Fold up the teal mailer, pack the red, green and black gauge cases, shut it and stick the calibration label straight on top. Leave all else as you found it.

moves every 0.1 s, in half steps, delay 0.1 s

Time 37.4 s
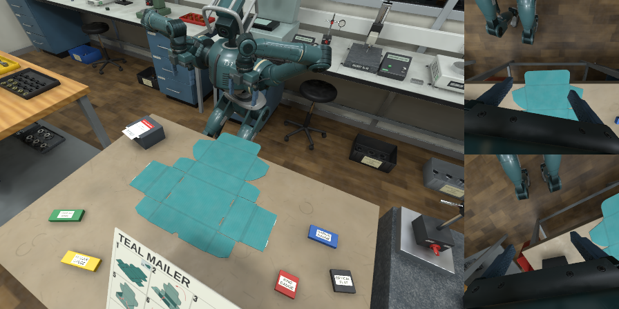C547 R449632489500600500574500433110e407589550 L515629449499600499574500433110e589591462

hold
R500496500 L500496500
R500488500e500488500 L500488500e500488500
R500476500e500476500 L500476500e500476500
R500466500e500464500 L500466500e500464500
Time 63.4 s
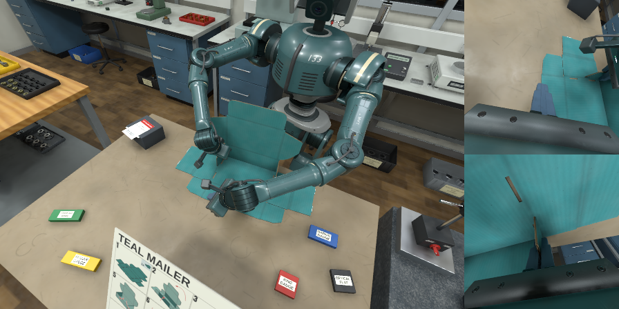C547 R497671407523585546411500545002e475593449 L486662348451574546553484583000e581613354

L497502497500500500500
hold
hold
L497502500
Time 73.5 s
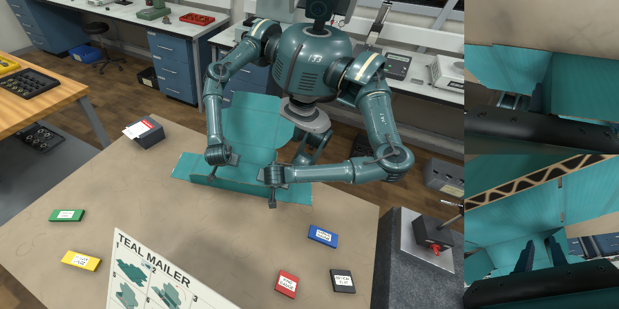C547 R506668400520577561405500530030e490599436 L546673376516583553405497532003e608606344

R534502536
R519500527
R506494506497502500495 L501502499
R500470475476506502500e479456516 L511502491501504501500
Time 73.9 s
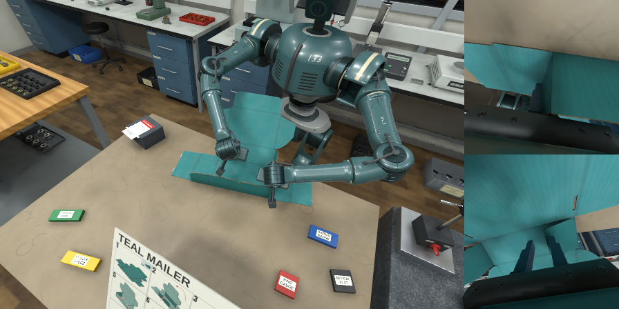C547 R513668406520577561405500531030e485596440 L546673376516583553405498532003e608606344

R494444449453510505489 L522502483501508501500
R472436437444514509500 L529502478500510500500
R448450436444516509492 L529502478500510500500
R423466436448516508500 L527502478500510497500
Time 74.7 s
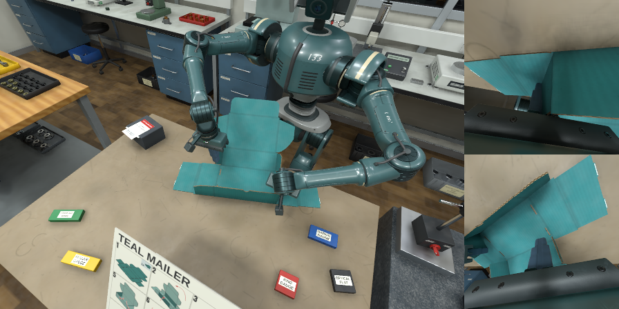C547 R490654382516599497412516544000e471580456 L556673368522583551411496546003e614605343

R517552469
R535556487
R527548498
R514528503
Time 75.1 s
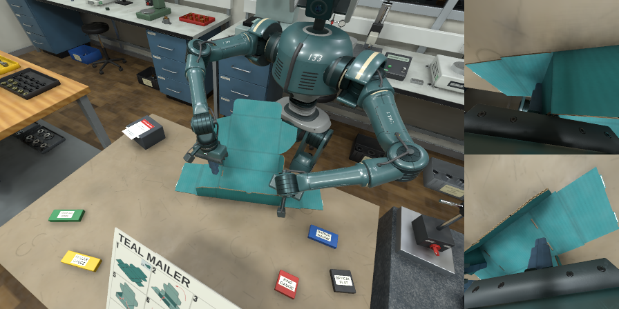C547 R492663376515598492413517546000e473586452 L558673367523583550412496548003e616604343

hold
hold
hold
R485500533
R475500562
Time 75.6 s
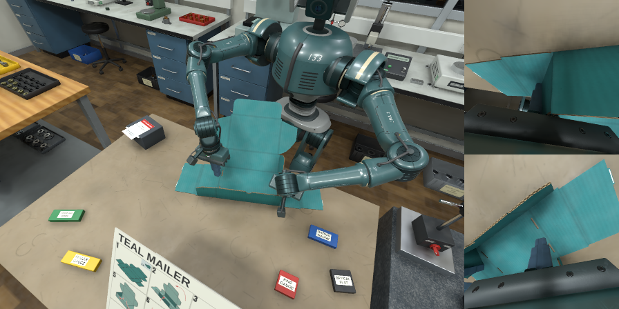C547 R494666376515598492413517546000e473588452 L558673367523583550412496548003e616604343

R502500566
R543500553e486472528
R570500526e504476499
R579500499
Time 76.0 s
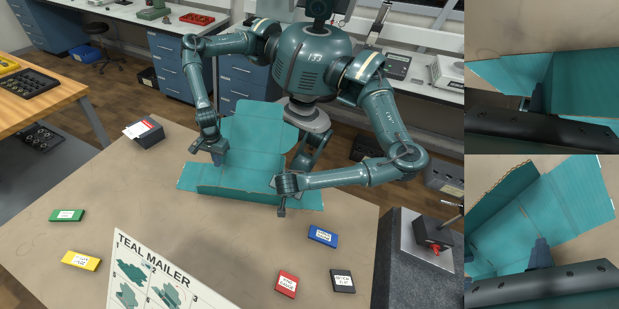C547 R495666389515598491413517546000e467584461 L558673367524583550412496548003e616605343

R573500468
R557500444
R535500433
R515502439
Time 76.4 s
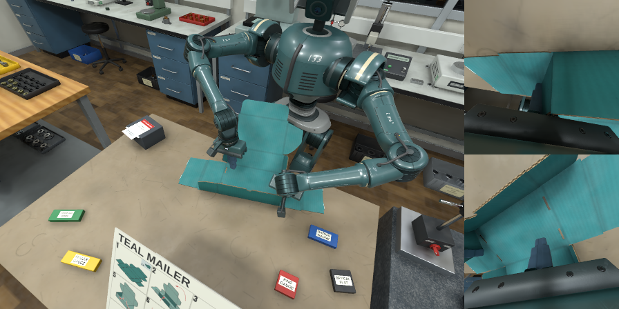C547 R510665383515599492413517546000e473583452 L558673367524583550412497548003e616605343

R504502462
R501494487
R503462506
R499432518
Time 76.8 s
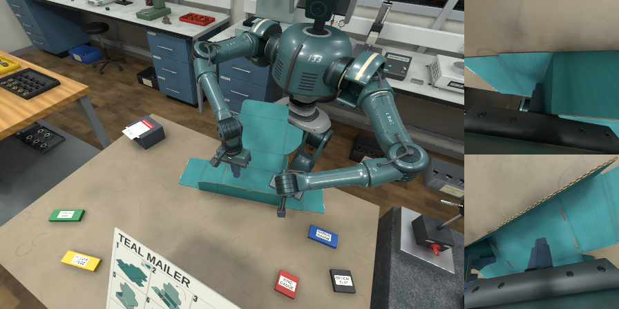C547 R512665375515599492413517546000e478586446 L558673367524583550412497548003e616605343

R472440540497500497500
R441466557497500494500
R419484569499500493500
R413490572499500493500
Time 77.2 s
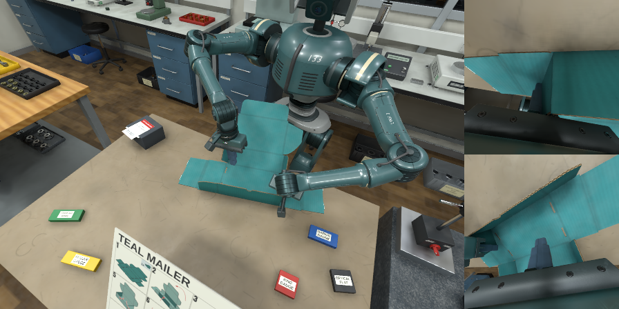C547 R506654383517598490413519546000e471579456 L558673367524583550412497548003e616605343

R415496573497500492500e454502598
R415502576496500493500e463504595
R415516576499500496500
R419530574
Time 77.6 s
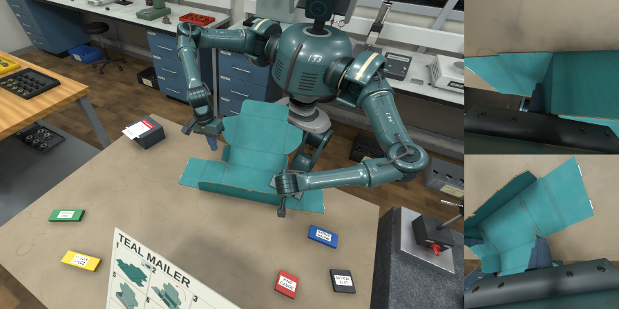C547 R487653399522597488414525545000e461579477 L558673367524583550412496548003e616605343

R424542572
R431544567
R457530544
R482512519
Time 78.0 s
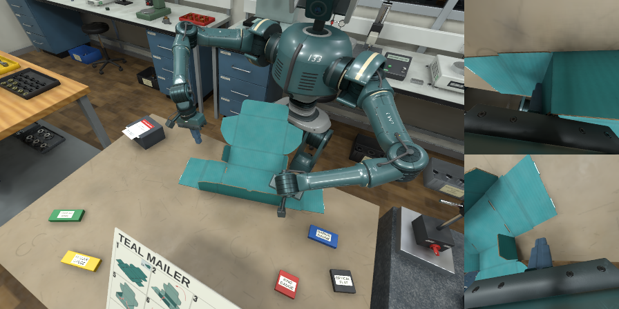C547 R471660414523597488415526545000e458584493 L558673367524583550412496548003e616605343

R496502501
hold
hold
hold
R531478486483494517521
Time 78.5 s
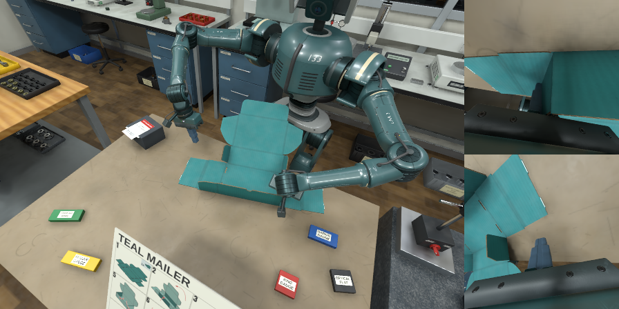C547 R469662416523597488415526545000e457585495 L558673367524583550412497548003e616605343

R565458474465488533532
R586456472459484539500
R589470475461486537500
R593486479462486533500
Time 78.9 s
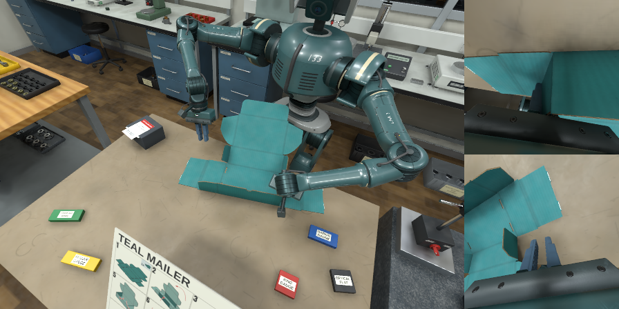C547 R480656413506595470408516534020e458580498 L558673367524583550412497548003e615605343

R593502485465486530500e502510458
R572520484473490522500
R546534481480494514500
R520548480
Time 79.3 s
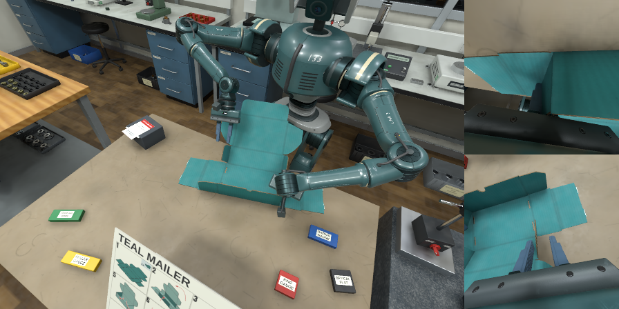C547 R499656409490585448403502523032e458582491 L558673367524583550412497548003e616605343

R504556479497500503491e502542469
R497550480e503530472 Le496494499
R498540484500500500488
R501522490
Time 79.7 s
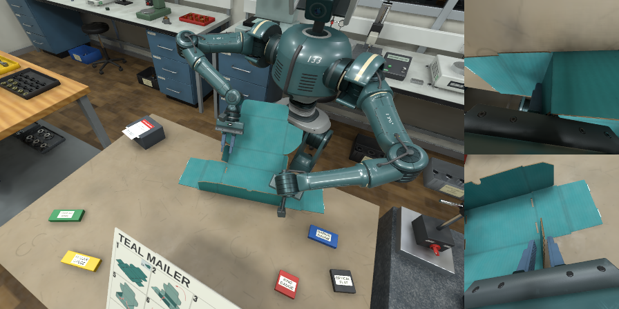C547 R501666405487582444402500522023e459591484 L558673367524583550412497548003e616604343

R503508497500500500494
hold
R504498499500500500492
hold
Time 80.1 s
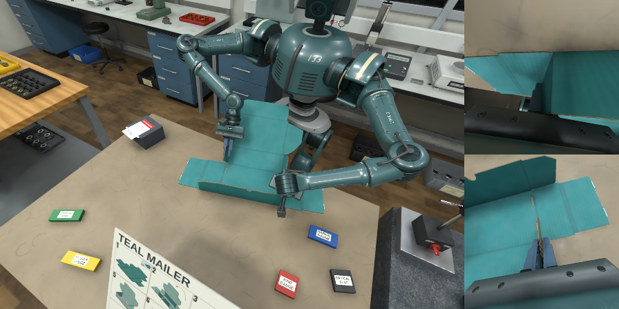C547 R502669403487582444402500522008e459593482 L558673367524583550412497548003e615604343

R501500499
hold
hold
hold
R499500493517500497500
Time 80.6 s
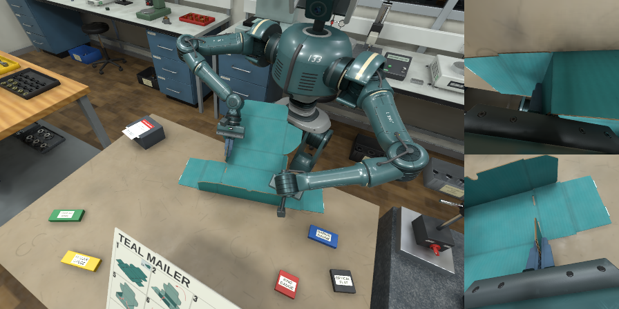C547 R502669403488582444402500522002e459593481 L558673367524583550412496548003e615604343

R497500489537500494500
R498500487545502491500
R501500490544504490500
R507502499542508491500
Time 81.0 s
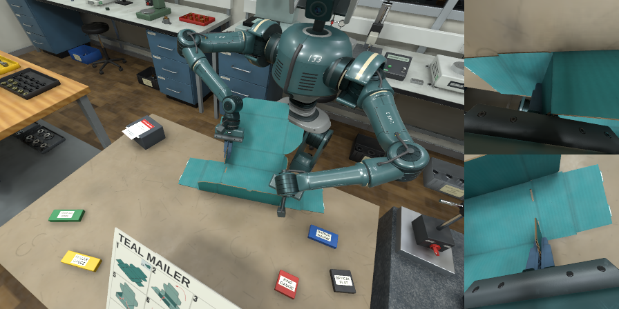C547 R502669401493594467402500522002e462585473 L558673367524583550412496548003e615604343

R516502507542512491500
R524504512542516488500e528498446
R527504515544518487500
R528504517542518485500
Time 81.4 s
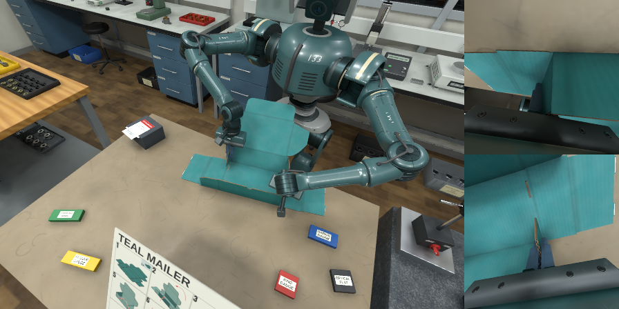C547 R505669402499600496405500530002e467583463 L558673367524583550412497548003e615604343

R528506517542518483500
R526508514542516483500
R521510510542514480500
R517510508542512480500
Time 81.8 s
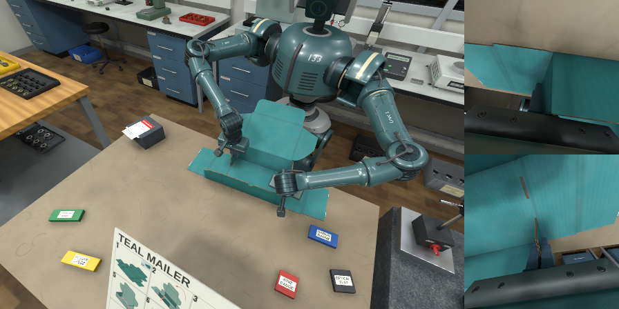C547 R511671405511596524409500542002e472587454 L558673367525583550412498548003e615603343

R514510506539508480500
R509508506525504486500
hold
R501508501506502497500
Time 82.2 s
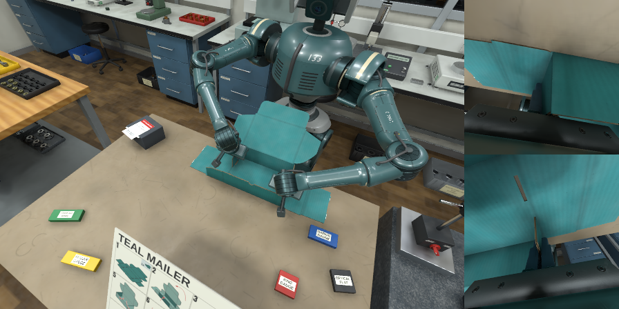C547 R513672406522588542411500546002e477595448 L558673367525583549412498548003e615603343

hold
hold
R476508502506500497500 L475502503501498501500
R448508502506498497500 L449502506501496501500
R429508501504496499500 L435502509501496501500
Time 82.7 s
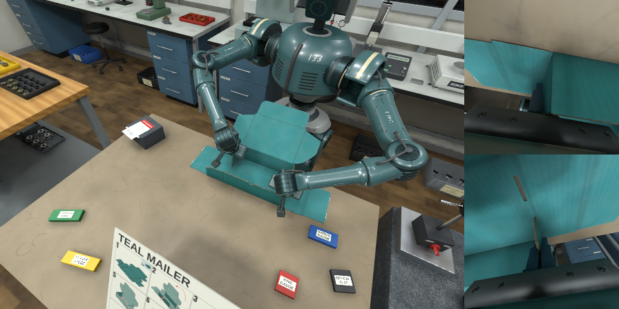C547 R512672405522588543411500546002e477595448 L557673367524583550412498547003e613604343

R428508497504496499500 L435502506501496501500
R432508492503496497500 L438502501501496501500
R436508488 L441502495501496501510
R457510492503498500500 L460500495501496499500
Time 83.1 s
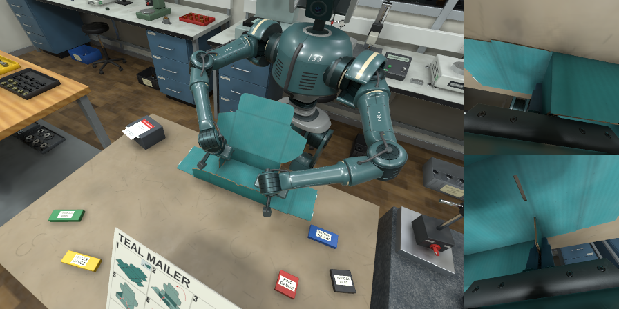C547 R497671404521587544410500543002e475596449 L544673368523583550410498544003e602605344

L484496496501496499522
L496494496501498499500
L497494494501498499516
L496494496501498499500
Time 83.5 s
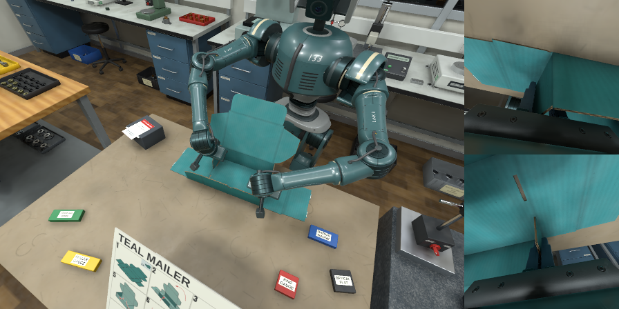C547 R493671403520587545409500542002e476596449 L539673366522583552409499541025e598606345

L497494494500498497500
R494512503 L496496496500498497500
L497500497
hold
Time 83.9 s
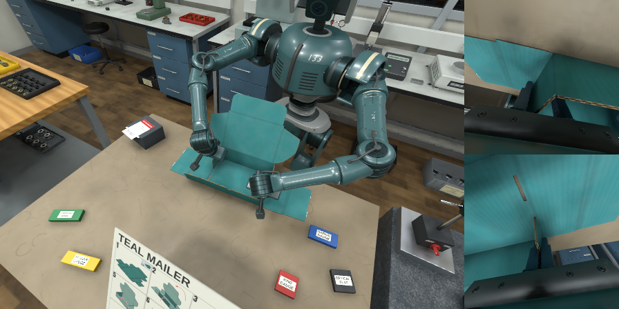C547 R493671403521587545409500542002e476596449 L539671366523582552408500540036e597605346

hold
L504510504500500500497
L510518513
L510516521
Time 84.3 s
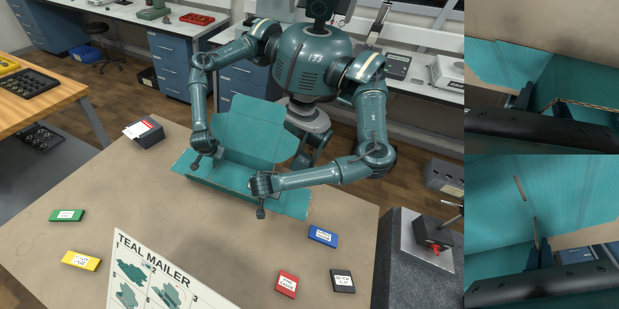C547 R493671403520587545409500542002e476596449 L540673366523582552408500540033e597606346

L509512525501500499481
R496512501 L507512527
L506512523
L504512516504500499492
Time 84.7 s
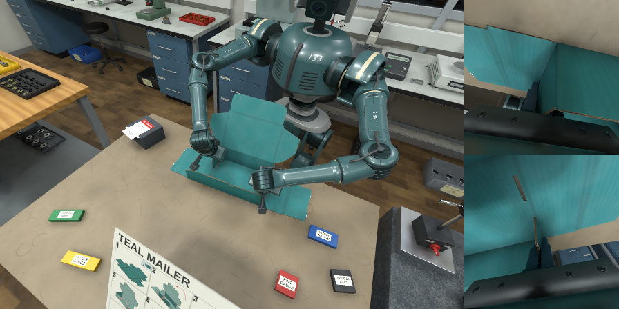C547 R493671403520587545409500542002e476596448 L541674371522583551408500540015e599606345

hold
R496512501501502499500
hold
L500508503503498497493
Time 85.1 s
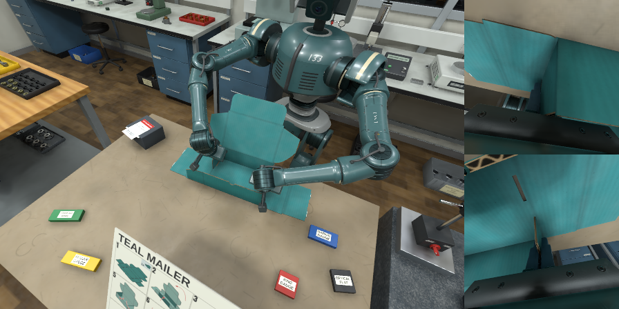C547 R492671403521587545409500542002e476596448 L541674372522583551408500540007e600606345

hold
hold
L501508501503502497500
hold
hold
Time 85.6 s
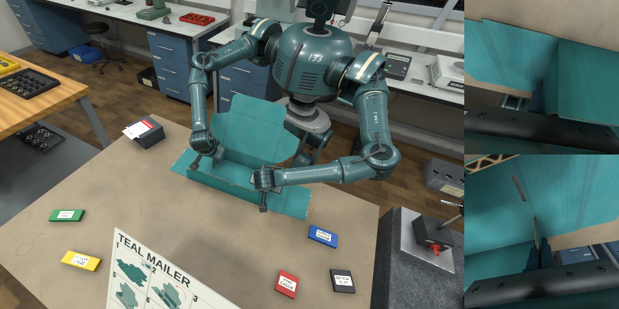C547 R492671403521587545409500542002e476596449 L541674372521583552408499539003e600606345

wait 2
R494504497501500499512 L500504500501502499500
R494498492504500499517 L500502500500500500500
R493494482511498494500
R495490473518498493500
R501488470523496491510
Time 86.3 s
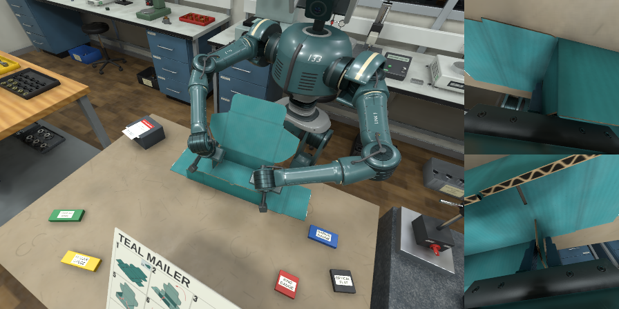C547 R491671401522585548409500542019e479598446 L541674372521583552408499539003e601606345

R519490469517496491500
R541494470510498496500
R555498487
R564502506
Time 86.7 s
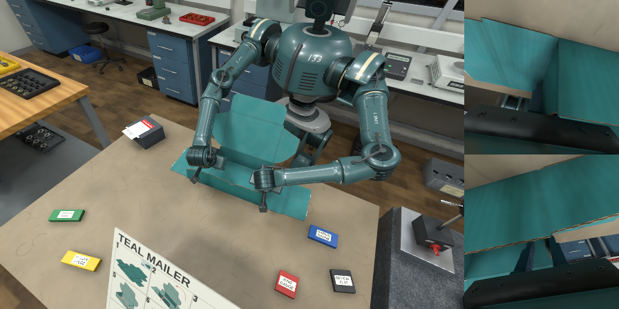C547 R496669395526577559408501540029e496605433 L541674372520583552408499539003e601606345

R555500526
R546500536
R526500528
R506494508497502500494
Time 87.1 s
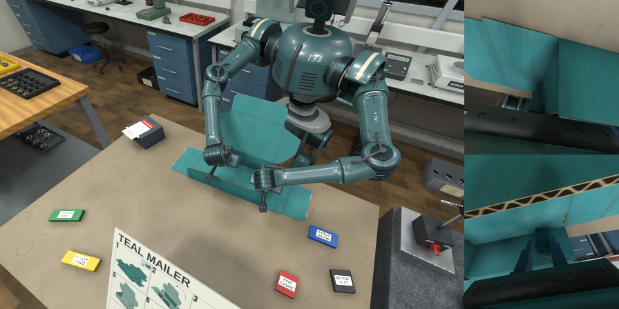C547 R508669399525577559408500539029e488601438 L541674372521583552408499539003e601606345

R483464480473506505500 L499502499500502500500
R463436464448512510489 L500502497500508500500
R432434461439516513500 L501502499500512500500
R409452464445516513493e439440577 L500502500500512500500
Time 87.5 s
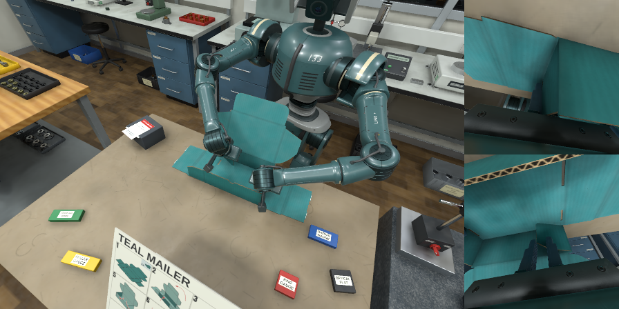C547 R505662397524588542410504543014e479592445 L541674372523583551409499542003e600606345

R391470466452516512500 L500500500500512500500
R382480469456514510495 L500500500500510500500
R382494472463516509500 L500500500500512500500
R396508474473516507500 L500500500500512500500
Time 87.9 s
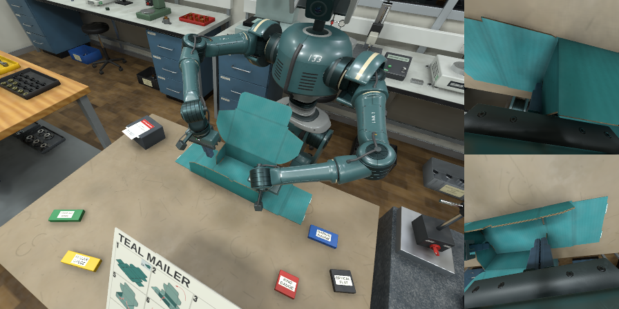C547 R483654389518598504414514550000e468584461 L541674372526583549413499549003e598606346

R452532472487510504500 L500500500500508500500
R510552473
R532556484
R527546504
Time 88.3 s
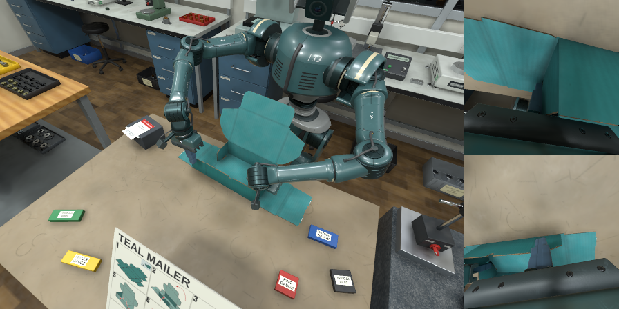C547 R472659383515598491418517554000e466588462 L541674372529583547416499554003e596606346

R503526537
R485512561
R482500547
hold
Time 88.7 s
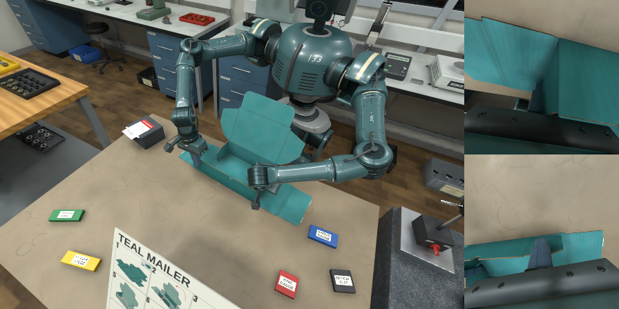C547 R473666390514599491418517554000e464590467 L541674372530583547416499555003e596606346

R501500501500500500500
hold
hold
hold
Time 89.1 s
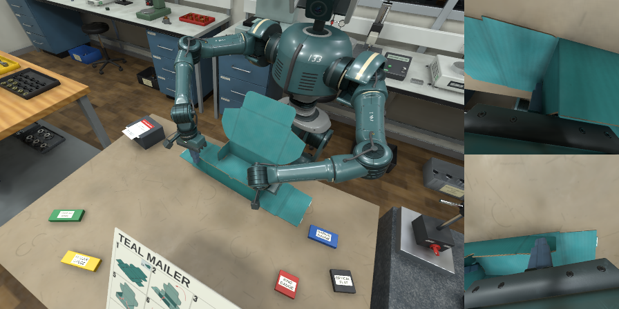C547 R472666392514599490418517554000e463590470 L542674372530583547417499555003e596606346

hold
R500500500 L500500500
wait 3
R527500518
R557500533
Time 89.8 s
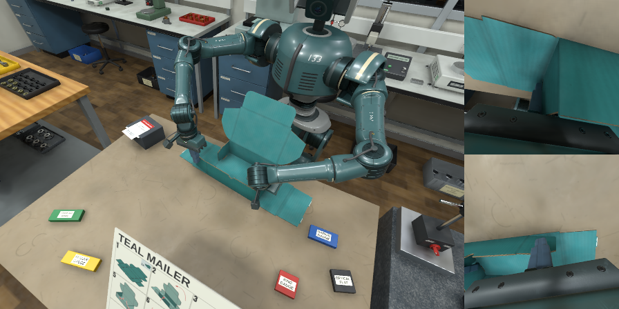C547 R473666392514599490418517554000e463590470 L542674372530583547416499555003e596606346

R575500520
R579500493e510490476
R570500462e522494449
R554500439e532500433 L499500499
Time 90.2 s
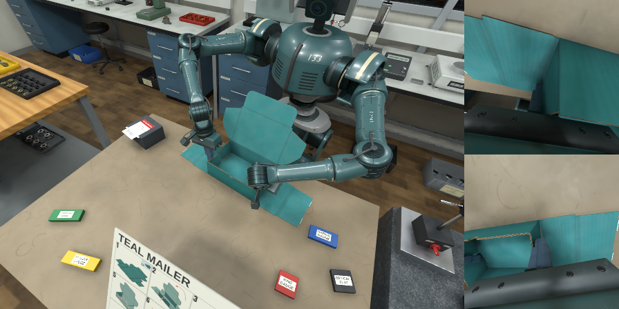C547 R488666394514599491418517554000e463588470 L542674372530583547417499555003e596606346

R529500430e533508437
R509500436e529514450
R501500462
R501494487
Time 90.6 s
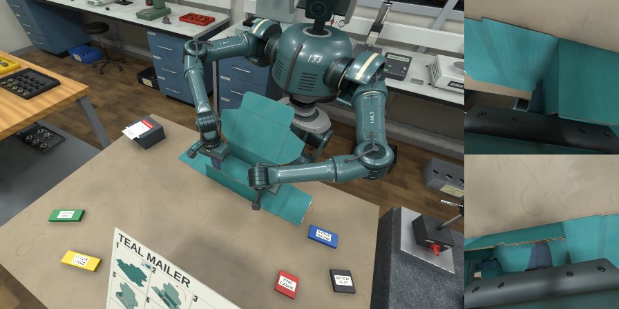C547 R493666381514599491418517554000e469589457 L541674372528583548415498553003e597606346

R504462504
R500432517
R474436541497500497500
R446462564497500494500
